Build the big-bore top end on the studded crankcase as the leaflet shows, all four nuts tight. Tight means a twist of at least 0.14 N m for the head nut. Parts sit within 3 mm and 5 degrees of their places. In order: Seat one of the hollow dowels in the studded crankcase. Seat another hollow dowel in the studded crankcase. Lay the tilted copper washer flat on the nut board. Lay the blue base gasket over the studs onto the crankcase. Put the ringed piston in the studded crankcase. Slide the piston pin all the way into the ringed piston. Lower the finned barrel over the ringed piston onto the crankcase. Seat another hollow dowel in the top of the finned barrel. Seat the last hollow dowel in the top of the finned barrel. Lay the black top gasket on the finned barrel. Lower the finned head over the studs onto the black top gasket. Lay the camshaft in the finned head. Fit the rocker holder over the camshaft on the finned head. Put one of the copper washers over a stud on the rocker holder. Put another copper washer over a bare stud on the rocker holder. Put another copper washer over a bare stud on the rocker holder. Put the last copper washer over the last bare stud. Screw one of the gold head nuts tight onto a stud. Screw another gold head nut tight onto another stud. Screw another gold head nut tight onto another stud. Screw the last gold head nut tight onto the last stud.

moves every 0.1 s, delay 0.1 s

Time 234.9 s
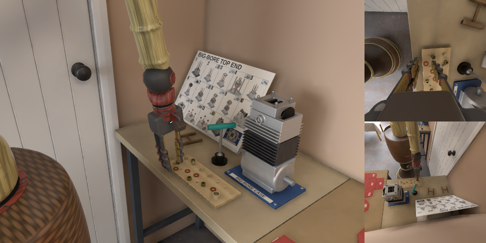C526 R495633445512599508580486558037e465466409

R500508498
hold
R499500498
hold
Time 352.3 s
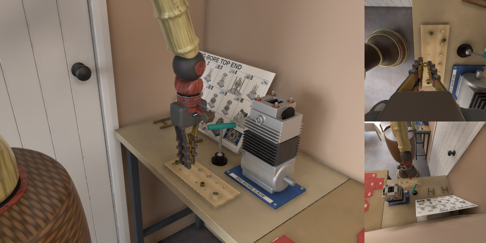C526 R507614431501600501573499568012e465453391

R500433499499476501500
R501433499499476501500
R507434500500475501500
R515437501500475500500
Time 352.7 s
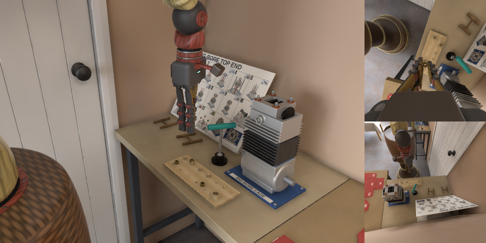C526 R507589431500600500548500587012e456442382

R532447503499475500500
R548461504499475501500
R560478506499476501500
R565491506500476500500
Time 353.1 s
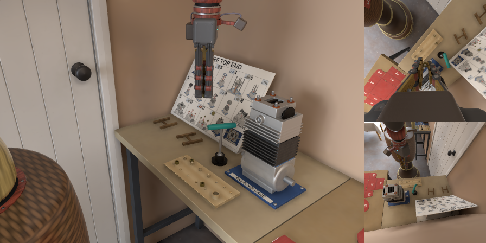C526 R519566433499600500513500599012e455437376

R562497505500477499500
R555499504501479499500
R540503503501484498500
R525507501500490498500
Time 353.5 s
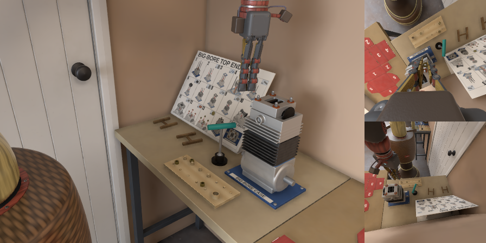C526 R549565436498600500476500597012e473448382

R511505501500495499500
R502501501500498499500
hold
hold
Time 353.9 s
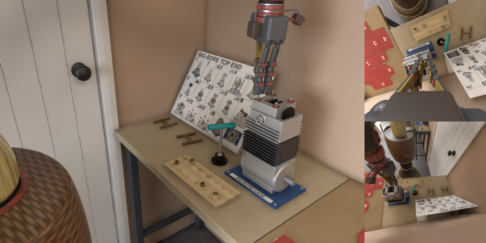C526 R553567436499600500470500595012e475450383

R498499500
R498500500
R498501500
R498501500
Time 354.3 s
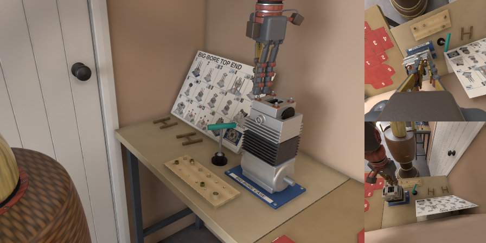C526 R553567436500600500470500595012e475450383

R498504500
R499507499
R499505499
hold
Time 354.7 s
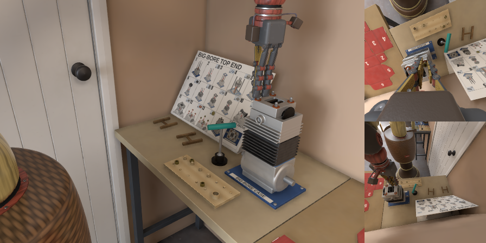C526 R553570436499600499470500595012e476451384

hold
R500500500500524500500
R501500500500549500500
R501500500500558500500
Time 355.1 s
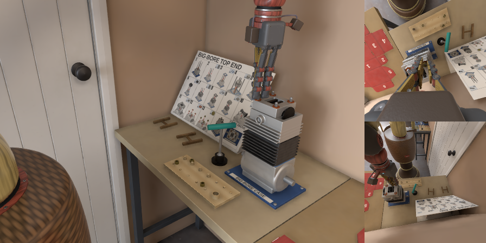C526 R553570436499600499483500599012e476451384

R501500500500558499500
R501500499500558499500
R501500499500559500500
R500500498500559500500
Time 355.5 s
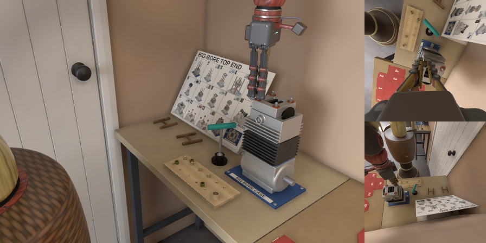C526 R553570437500600500564501577012e476451384

R500500498500559500500
R500500498500559500500
R499500497500559500500
R499500497500558500500
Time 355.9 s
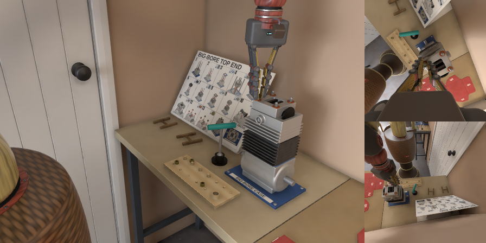C526 R553570437499600500600501499012e476451384

R499500497500558500500
R498500497499559500500
R498500498500559501500
R497500498500559501500
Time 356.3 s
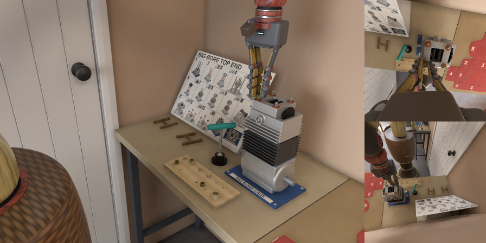C526 R554570437500600500555500416012e476451384

R497500498500559501500
R497500499500558500500
R497500499500558500500
R497500499500559501500
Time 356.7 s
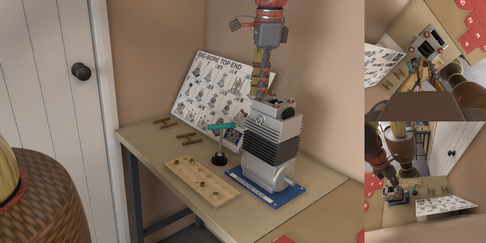C526 R554570436500600500481500402012e476451384

R497500500500559501500
R497499500500559500500
R497499501500558500500
R498499501500558500500
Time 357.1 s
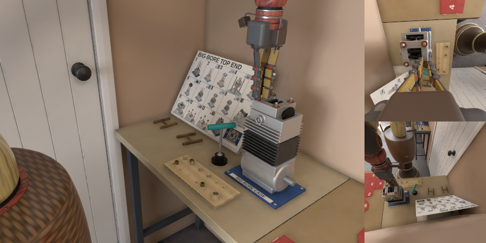C526 R553570436500600500408500462012e476451384

R498499501500559500500
R498499501500559500500
R499499501500555500510
R499499501500534500506
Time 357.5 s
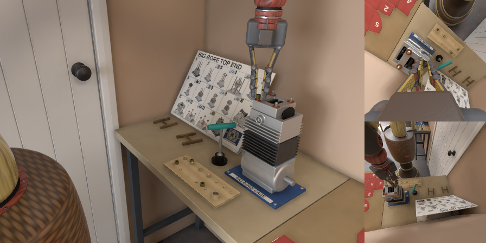C526 R553570436499600499411500546012e476452384

R500499501500512500500
hold
Re504499503
R499499500
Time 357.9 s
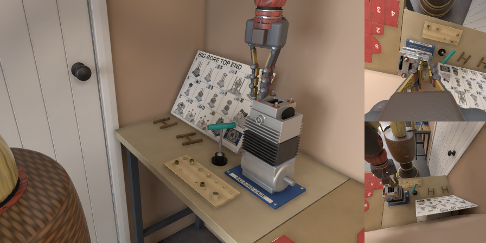C526 R553571436499600499422500563017e477452384

R498498499501496500500
R497498499501476500500
R498498499500455500500
R499498499500445499500
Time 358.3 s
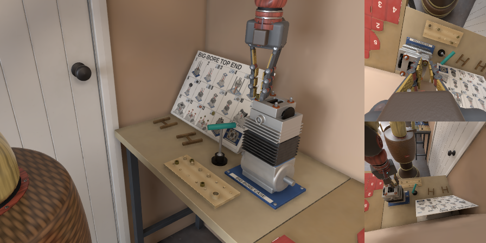C526 R553571436499600500413499550018e476451384

R499498499500442500500
R499498499500442500500
R499499500500442500500
R499498500500442500500
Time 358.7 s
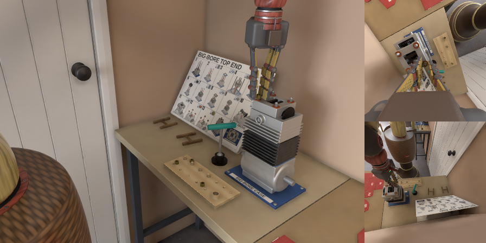C526 R553571436499600499405499468018e476451384

R499498499501443500500
R499498499501443500500
R498498499500442500500
R499498500500442500500
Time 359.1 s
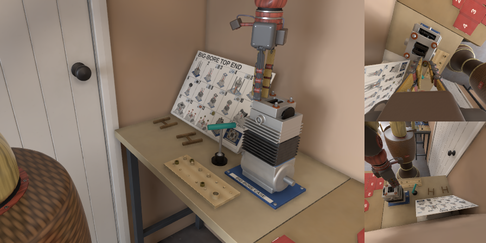C526 R553571436499600500464500407018e476451384

R499499500500442500500
R499499499500442500500
R498498499500442500500
R499498499501443500500
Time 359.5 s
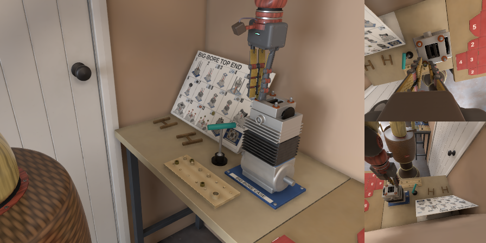C526 R553571436499600499558500418018e477452384

R499498500501443500500
R499499500500442499500
R498499500500442499500
R498498500500442500500
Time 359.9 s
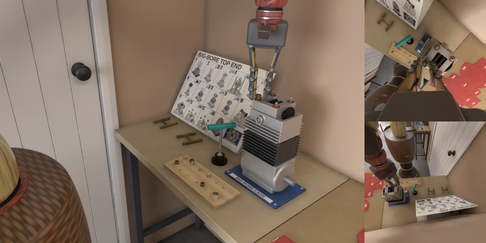C526 R554571436499600500598501481018e476452384

R499498500500442500500
R499499499500443500500
R498499499500443500500
R498498500501442500500
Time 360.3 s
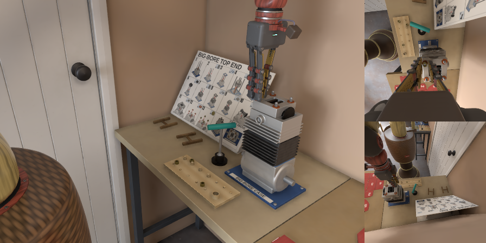C526 R553571436499600499571501571018e477452384

R498498500501446500489
R499498499500467499500
R499498499500488499500
Re506501505
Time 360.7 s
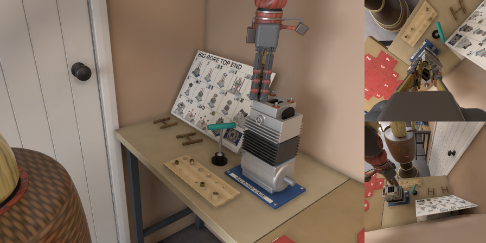C526 R553571436499600500517500599018e476452384

hold
hold
hold
hold
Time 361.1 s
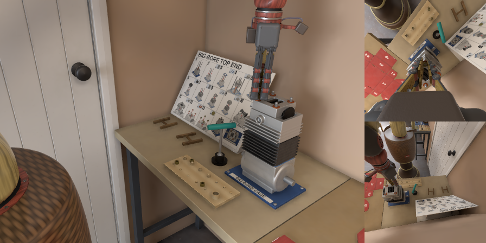C526 R553571436500600500515500599012e476451384

hold
hold
R499498499500504500500
R499498499500524500500
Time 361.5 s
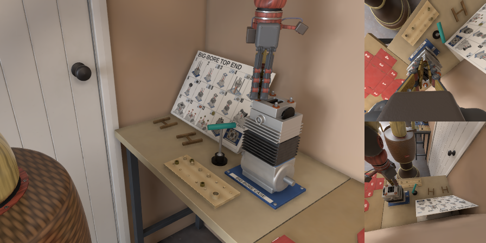C526 R553571436500600500515500599011e476451384

R499498499500546500500
R499498499500556500500
R499498499500557500500
R499498499500557500500
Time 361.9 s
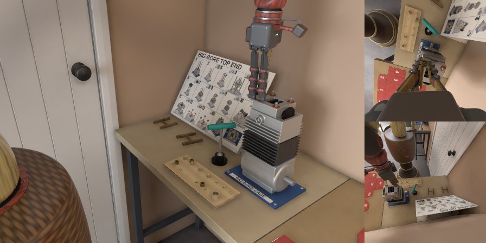C526 R553571436500600500574500567011e476451384

R499498499500558500500
R499498499500558501500
R499498499500558501500
R499498499500558500500
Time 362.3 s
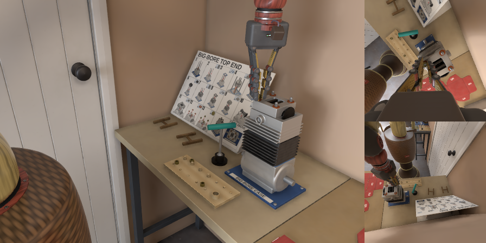C526 R553571436499600500599501486011e477451384

R499498499500557500500
R499498499500557500500
R499498500500558500500
R499498500500558500500
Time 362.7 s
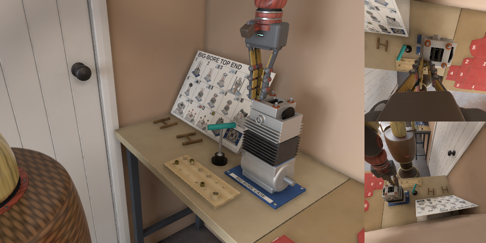C526 R553571436499600500562500422011e476451384

R499498500500558500500
R499498500500558500500
R499498500500558500500
R499498500500557500500
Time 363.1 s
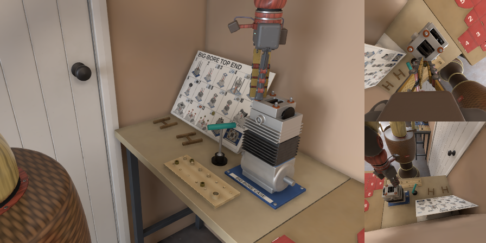C526 R553571436499600500479500402011e476452384

R499498500500557500500
R499498500500558500500
R499498500500558500500
R499498500500558500500
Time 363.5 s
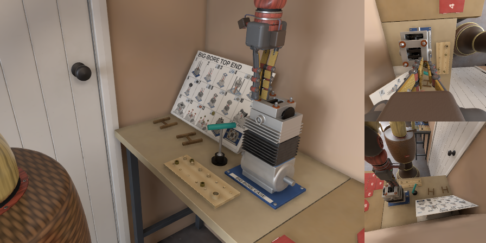C526 R553571436499600500412499453011e476452384

R499498500500558500500
R499498499500558500500
R499498499500553500510
R499498499499533500507
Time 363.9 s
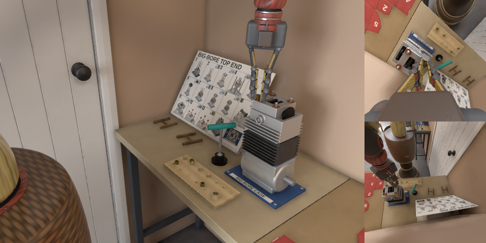C526 R553571436499600500407499537011e476452384

R499498499500512500500
R499498499500502500500
hold
hold
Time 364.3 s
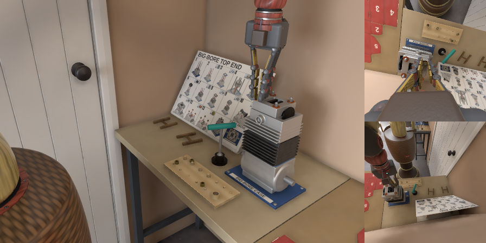C526 R553571436499600500422500563018e476452384

hold
hold
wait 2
R498498500500476500500
R498498500500452500500
